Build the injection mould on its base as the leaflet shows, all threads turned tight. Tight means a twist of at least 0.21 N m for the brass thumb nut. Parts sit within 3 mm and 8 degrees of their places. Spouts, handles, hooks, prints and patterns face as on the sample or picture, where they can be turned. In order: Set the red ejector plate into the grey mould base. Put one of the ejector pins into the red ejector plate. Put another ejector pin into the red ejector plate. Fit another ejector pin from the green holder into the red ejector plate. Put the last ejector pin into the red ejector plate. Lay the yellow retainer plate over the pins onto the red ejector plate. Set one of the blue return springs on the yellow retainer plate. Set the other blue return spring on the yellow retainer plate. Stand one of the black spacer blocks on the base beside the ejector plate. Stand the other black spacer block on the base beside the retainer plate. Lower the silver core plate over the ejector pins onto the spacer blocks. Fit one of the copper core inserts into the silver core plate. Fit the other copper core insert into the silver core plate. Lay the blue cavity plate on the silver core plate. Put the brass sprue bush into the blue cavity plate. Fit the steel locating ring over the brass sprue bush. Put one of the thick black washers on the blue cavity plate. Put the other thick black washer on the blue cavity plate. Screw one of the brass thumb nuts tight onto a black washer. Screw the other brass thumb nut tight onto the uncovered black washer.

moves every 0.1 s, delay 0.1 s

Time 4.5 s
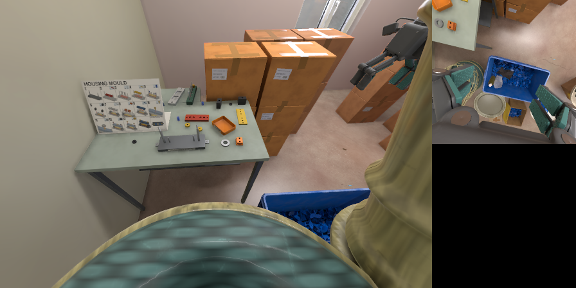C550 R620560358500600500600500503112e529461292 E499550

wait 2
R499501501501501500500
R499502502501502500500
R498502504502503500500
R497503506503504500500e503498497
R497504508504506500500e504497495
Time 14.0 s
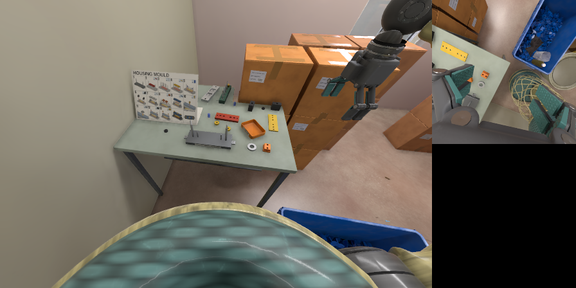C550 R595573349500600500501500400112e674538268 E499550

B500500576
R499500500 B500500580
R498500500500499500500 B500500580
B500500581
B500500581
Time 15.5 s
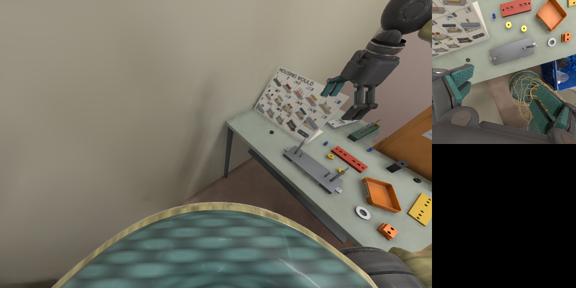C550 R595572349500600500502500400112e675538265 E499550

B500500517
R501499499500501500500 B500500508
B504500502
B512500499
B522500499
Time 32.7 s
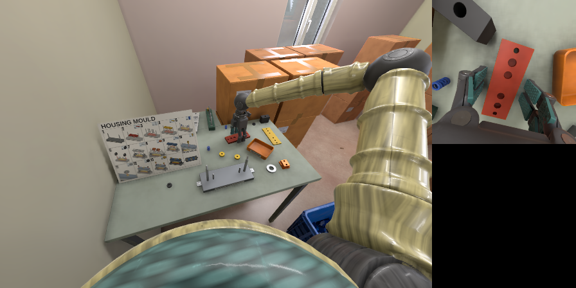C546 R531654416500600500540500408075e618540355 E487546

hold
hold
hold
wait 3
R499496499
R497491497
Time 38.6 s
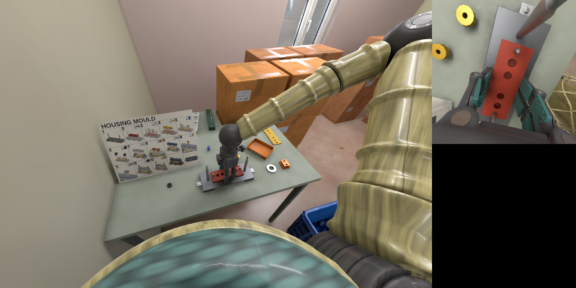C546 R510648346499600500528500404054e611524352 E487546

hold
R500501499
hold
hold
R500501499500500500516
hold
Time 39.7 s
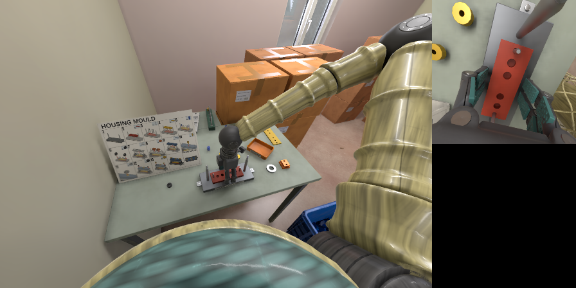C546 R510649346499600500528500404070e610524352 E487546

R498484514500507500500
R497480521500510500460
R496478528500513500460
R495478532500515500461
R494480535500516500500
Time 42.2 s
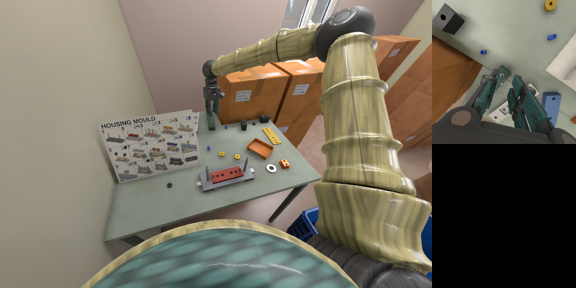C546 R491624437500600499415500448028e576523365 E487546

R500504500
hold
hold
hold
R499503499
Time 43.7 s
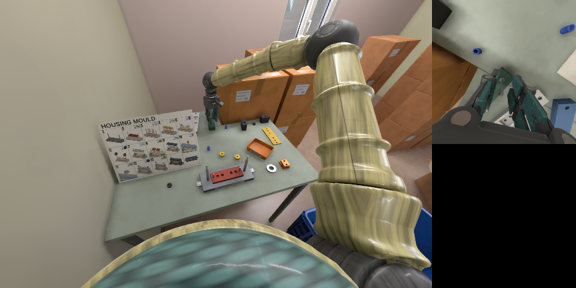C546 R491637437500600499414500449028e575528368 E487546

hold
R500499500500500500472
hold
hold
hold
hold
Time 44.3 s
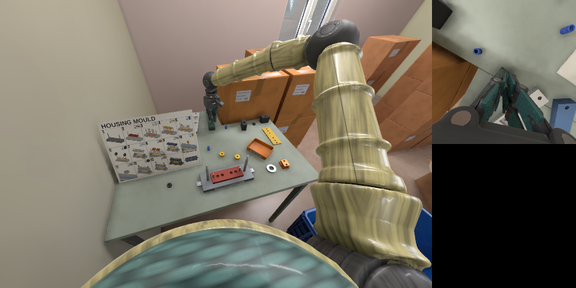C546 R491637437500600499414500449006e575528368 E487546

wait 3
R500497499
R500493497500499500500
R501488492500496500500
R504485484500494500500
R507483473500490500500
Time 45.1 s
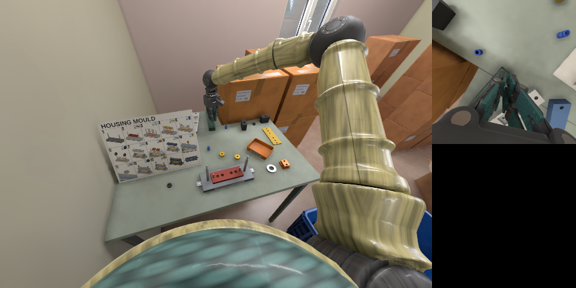C546 R492632433500600500417500444006e578525365 E487546

R509484466500486500500
R510487462499485500500
R510489461499484500500
R510491459499484500500
R510492458499484500500
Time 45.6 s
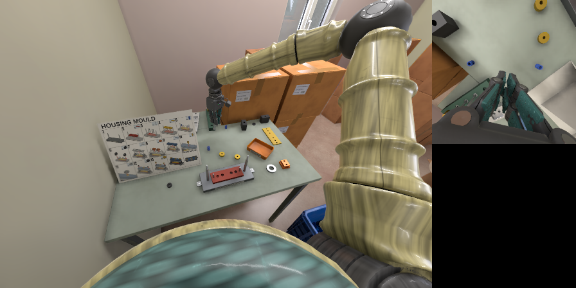C546 R497625413500600501436500423006e592518358 E487546

R509494456499483500500
R508496455499483500500
R507497455499483500500
R506498455499483499500
R505499455499483499500
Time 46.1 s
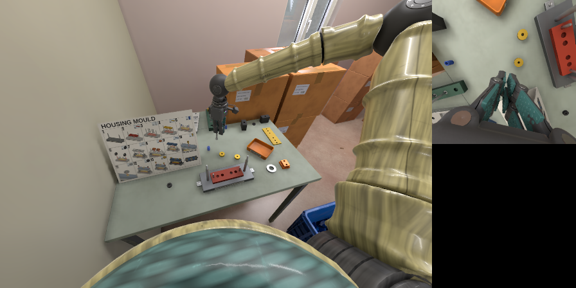C546 R502623391499600500461500408006e602515351 E487546

R503500455499483500500
R502501455499482500500
R502502456499482500500
R500503459499483500500
R499503460499484500500
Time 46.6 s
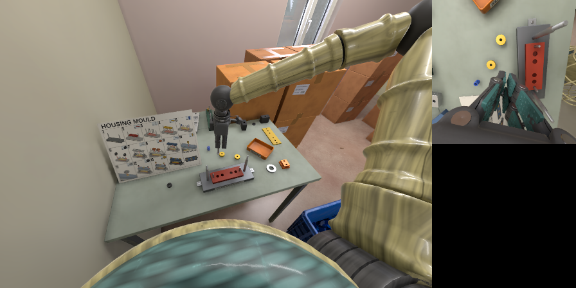C546 R503624365500600500497500400006e610513346 E487546

R499504463500485500500
R499505465500485500500
R498506469499486500500
R498507474499489500500
R498508482499492500500
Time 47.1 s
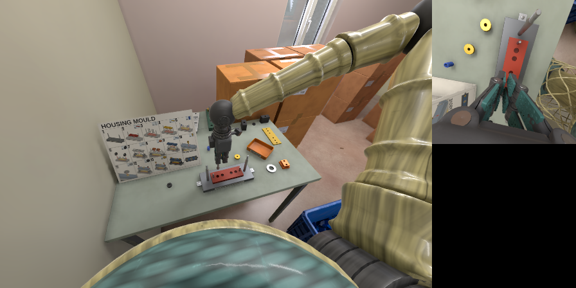C546 R503627348500600500521500402006e609513346 E487546

R499508489500495500500
R499506495500498500500
R499504498
R500502499
R500501500
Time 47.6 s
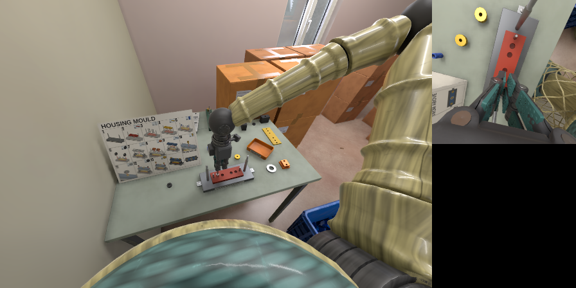C546 R502630344500600500527500404006e607513348 E487546

hold
hold
R499501500
R499502500
R500504500
R500506500
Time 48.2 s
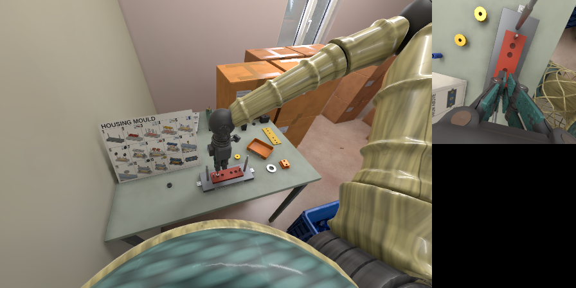C546 R502631344500600500527500404006e607514348 E487546

R500507500
R499506500
R499506500
R500505500
R500503500
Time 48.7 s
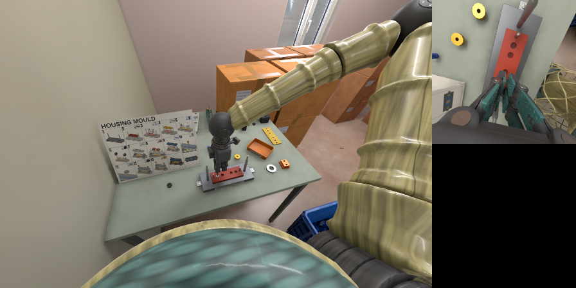C546 R502635344500600500527500404006e605515350 E487546

R500502500
hold
hold
R500502499500500500517
hold
hold
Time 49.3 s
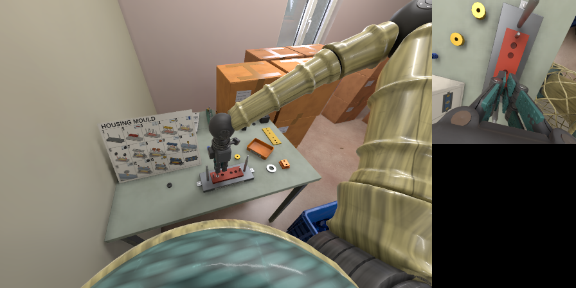C546 R502635344500600500527500404011e605516350 E487546

R499500500
R499497500
R500494500
R500488503500501500504
R500481508500503500500
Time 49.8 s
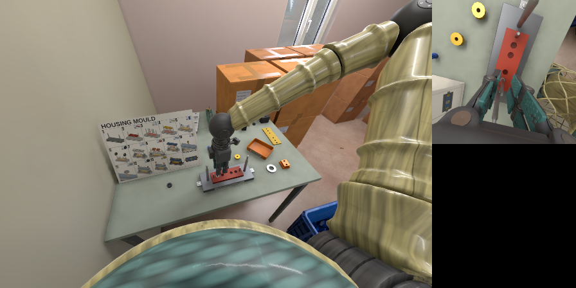C546 R502634344500600500527500404023e606515350 E487546

R499477517500507500500
R498476529500511500500
R497477539500514500500
R497480545500516499500
R496484548500518499500
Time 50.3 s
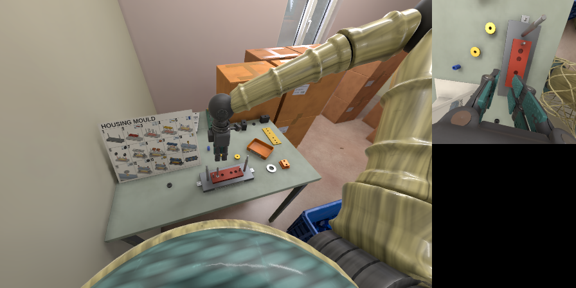C546 R501621359499600500509500400027e609511345 E487546

R494487550500518500500
R494490549501517500500
R495493548501517500500
R493495548501518500500
R492496548501517500500
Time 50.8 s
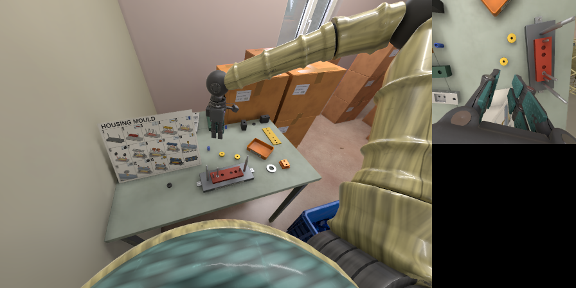C546 R499615386500600499475499403027e602511349 E487546

R491498549501517500500
R492500549501517500500
R492502548501517499500
R492504547501517499500
R492506547501517500500
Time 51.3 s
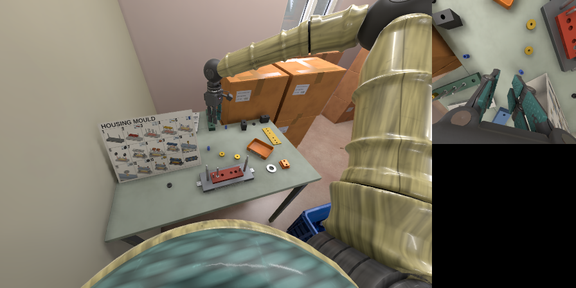C546 R495615410500600499448499415027e592513355 E487546

R493508548501517500500
R494510547501517500500
R493511545501517500500
R494512540501515500500
R495512533501512500500
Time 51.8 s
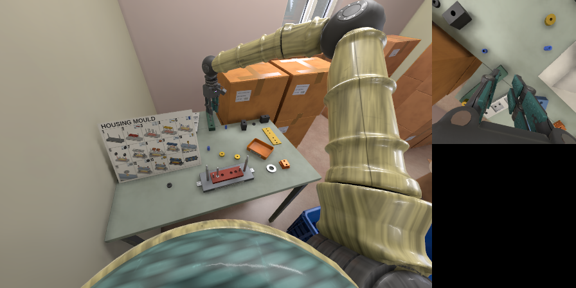C546 R491619436500600498423499436027e577520363 E487546

R497511524502508500500
R498510514502505500500
R499509506501503500500
R499507502
R499504500
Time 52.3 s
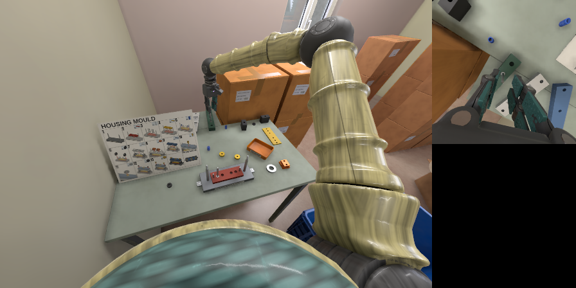C546 R489625448500600499414499448027e570527368 E487546

hold
hold
hold
hold
R500503500
R500508499
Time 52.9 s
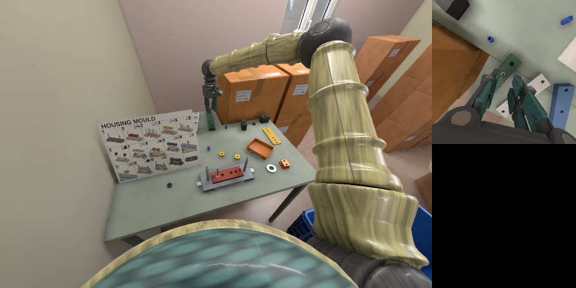C546 R489626448500600500414499448027e570527368 E487546

R500513498
R500517498
R500517499
R500516499
R500511499
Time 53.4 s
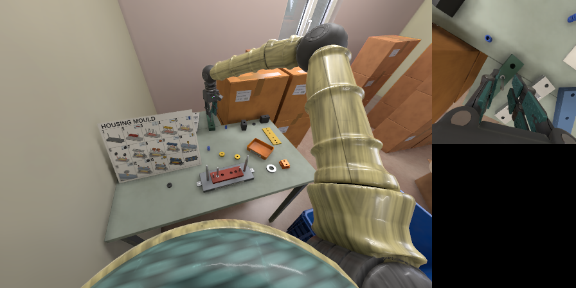C546 R489633447500600500414500448028e570530369 E487546

R500506499
R500502499
hold
hold
hold
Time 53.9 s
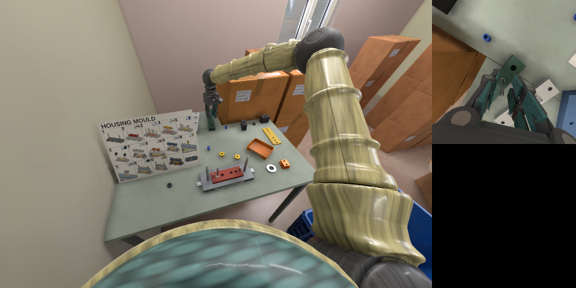C546 R490637447500600500414499448027e570532370 E487546

R499500500500500500473
hold
hold
hold
hold
hold
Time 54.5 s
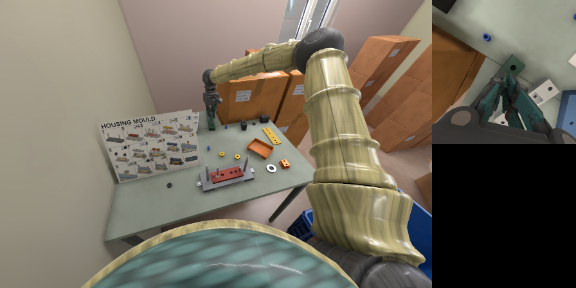C546 R489637447500600500414499448006e569532370 E487546

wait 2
R500496499
R500493498
R502489491500497500500
R504485482500494500500
R507483471499490500500
R509485463499486499500
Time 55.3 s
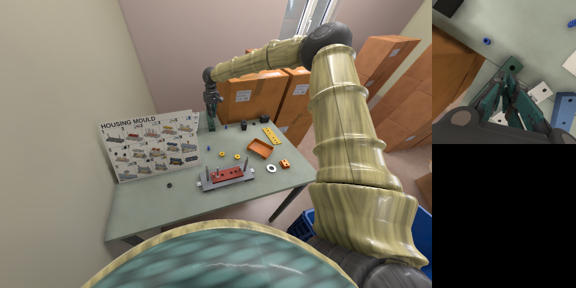C546 R491632442499600500418500443006e576526367 E487546

R509489458499484499500e525481485
R510491456499483500500e526483484
R511492455499484500500e528488485
R510493455499484500500e527490485
R510495456499483500500
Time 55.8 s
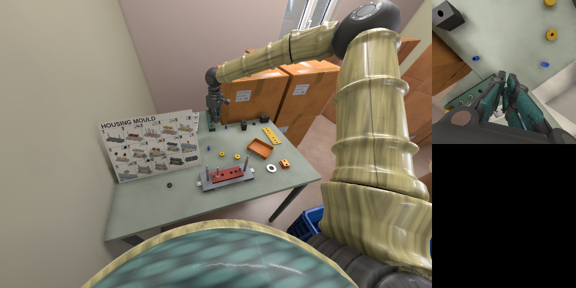C546 R496626421500600500436500423006e587519360 E487546

R510496455499483500500
R509495453499483500500
R509496453500483500500
R509497453499483500500
R508498453499483500500
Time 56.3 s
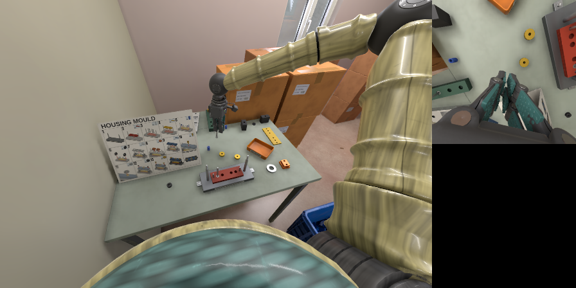C546 R502624393500600501467501406006e604514350 E487546

R508500453499483500500
R507500453499482500500
R506501453499483500500
R505503453499483499500
R504505454499483499500
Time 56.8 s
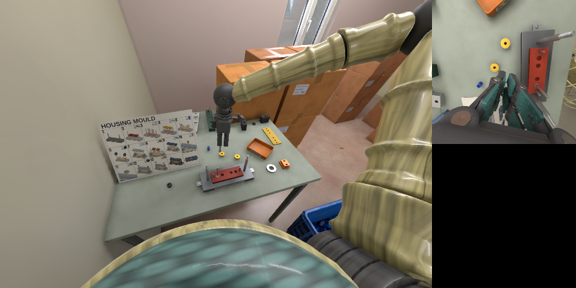C546 R506624367499600500499500400006e612513344 E487546

R503505458499484500500
R502506464499487500500
R502508471500489500500
R500509480500492500500
R500508488499496500500
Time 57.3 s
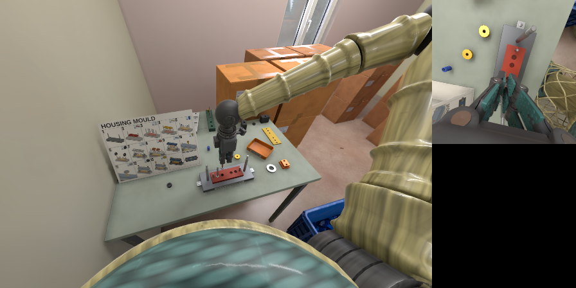C546 R508627349500600500524500403006e614513343 E487546

R500506495499498500500
R500505498
hold
hold
hold
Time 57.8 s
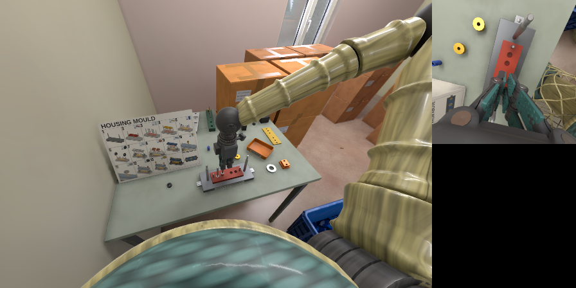C546 R508630345500600500528500404006e613514345 E487546

R499501500
R499502500
R499504500
R500505500
R500507500
R500507499
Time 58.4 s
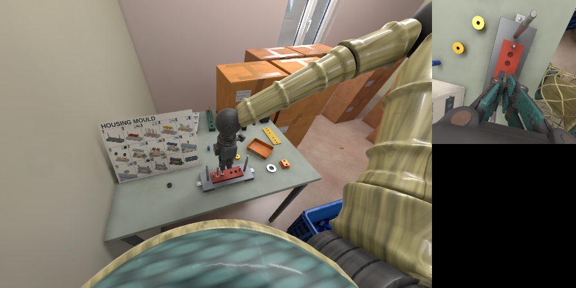C546 R508632345500600500528500404006e612514346 E487546

R500506499
R499505500
R499503500
R500502500
hold
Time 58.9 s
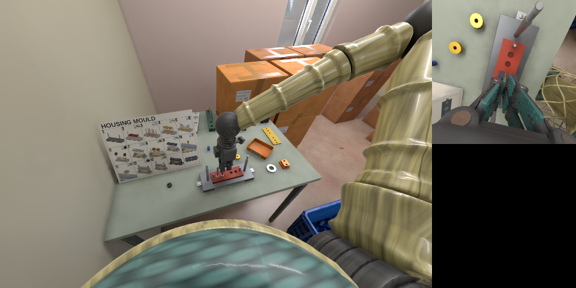C546 R508635345500600500528500404006e611515347 E487546

hold
R500502500500500500517
hold
hold
hold
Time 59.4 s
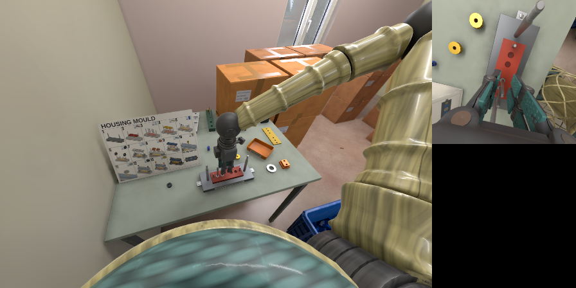C546 R508635345500600500528500404024e611516347 E487546

R499497499
R500493500
R499488504500499500504
R498482510500497500500
R498479519500494500500
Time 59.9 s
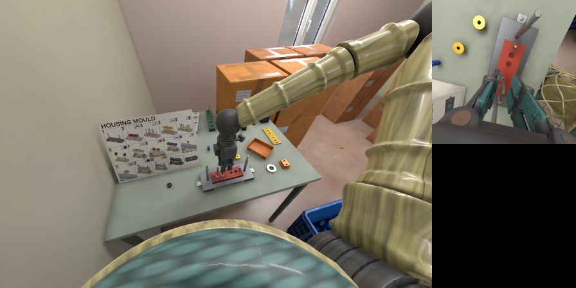C546 R507632347500600500529500404026e612515346 E487546

R496479530500491500500
R495482540500489500500
R494486546500487500500
R494488548500486500500
R494491550501487500500
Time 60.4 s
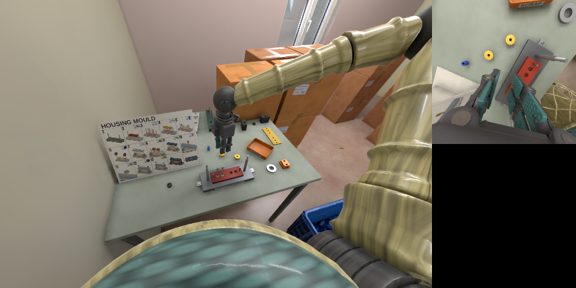C546 R505622366499600499548500412027e614515345 E487546

R493494550501487500500
R493496548501488500500
R492498548501488500500
R492499550501487500500
R491499552501487500500
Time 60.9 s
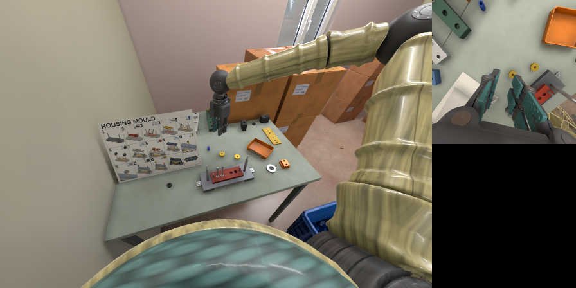C546 R501619394500600499567500426027e608520352 E487546

R491499552501488500500
R491500551501488500500
R490500549501488500500
R490501551501489500500
R490501551501489500500
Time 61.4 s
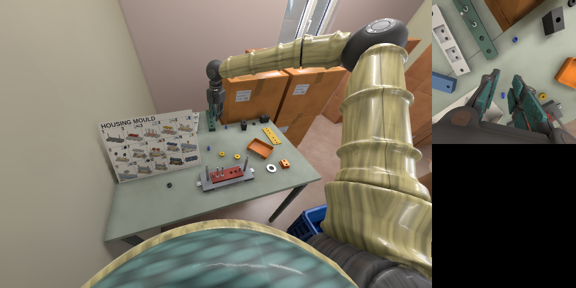C546 R496619425500600499584500445027e594529363 E487546

R490501552501489500500
R490502550502489500500
R490503549502490500500
R490503549501490500500
R490504548501491500500
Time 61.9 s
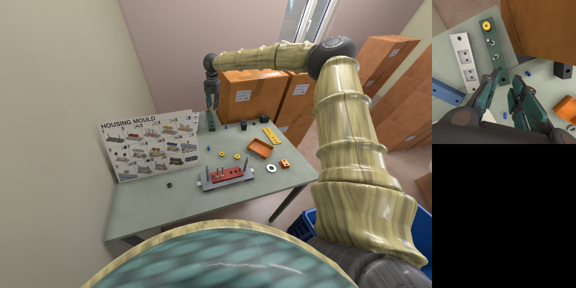C546 R491619450500600499592500462027e580536370 E487546

R489505546502492500500
R490506539502493499500
R492506531501495499500
R493507522501496500500
R495508514
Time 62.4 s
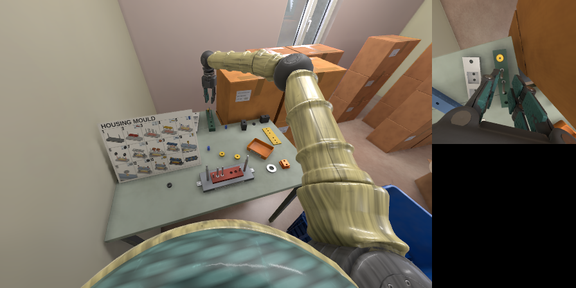C546 R486623472500600498597500475027e558550377 E487546

R497507508502499500500
R499506503
R500504501
R500501500
hold
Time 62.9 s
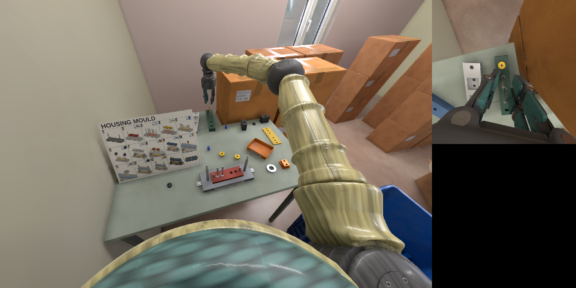C546 R486626474500600500597500476027e556552377 E487546

hold
hold
R500502499
R500505498
R501509497
R501512496
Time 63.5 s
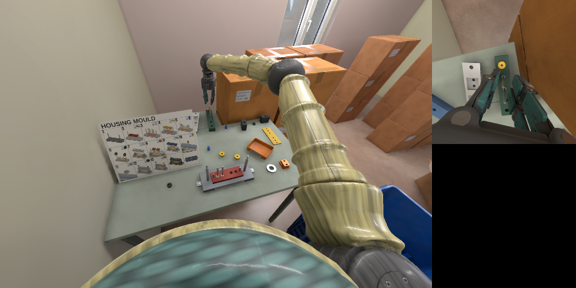C546 R486627474500600500597500476027e556552377 E487546

R501515497500499500500
R500516497
R499514498
R499511499
R500507500
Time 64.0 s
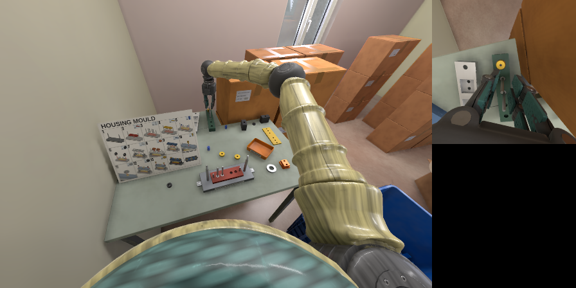C546 R486635472500600500597500477027e558555378 E487546

R500504500
R500502499
hold
hold
R499499500
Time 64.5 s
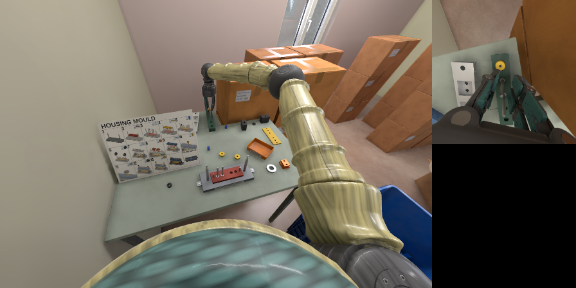C546 R486637472500600500597500477027e558557378 E487546

R499499500500500500473
hold
hold
hold
hold
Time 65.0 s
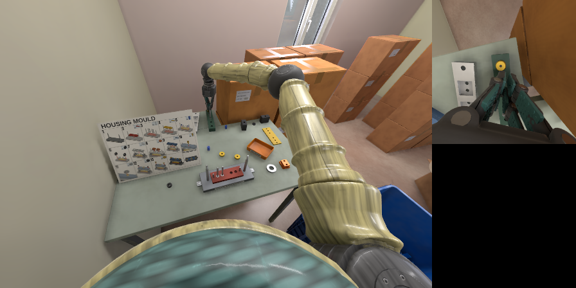C546 R486637472500600500597500477006e558557378 E487546

hold
R500496500
R501492499
R503484497500502500500
R506475494500504500500
R510467489500506500500
R513463484499508500500e521471491
